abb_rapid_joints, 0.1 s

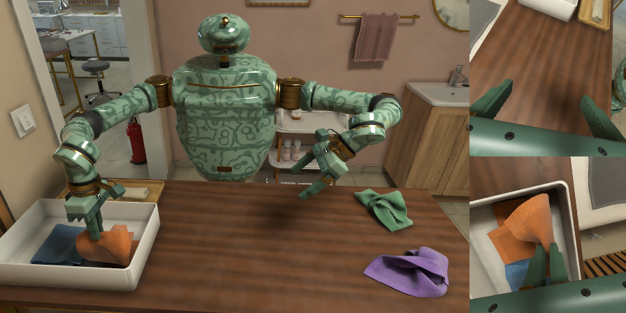R joints 94 34 -73 66 119 -120 -19, 628 -269 145, 9 0 -100, 100 1 9, 7. L joints 103 65 -85 101 153 -88 -26, 482 233 214, 0 -67 -74, -99 -8 6, 100. Torso joints 295. Base. Camera 1153 99 686, -86 -5 -51, -6 100 0
T_ROB_R: MoveAbsJ [94.1,33.5,-72.5,66.0,118.7,-120.1,-18.9], vmax, fine, tool0;
T_ROB_R: g_MoveTo 7.5;
T_ROB_L: MoveAbsJ [102.6,65.4,-84.7,100.6,153.1,-87.7,-25.5], vmax, fine, tool0;
T_ROB_L: g_MoveTo 100.5;
Set_torso [295.2];
Set_base [0.0,0.0,0.0];

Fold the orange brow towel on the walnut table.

T_ROB_R: MoveAbsJ [91.1,30.6,-70.8,60.5,110.8,-114.0,-25.6], vmax, fine, tool0;
T_ROB_R: g_MoveTo 4.9;
T_ROB_L: MoveAbsJ [102.6,65.4,-84.7,100.5,153.2,-87.7,-25.6], vmax, fine, tool0;
Set_base [0.0,-0.1,0.0];
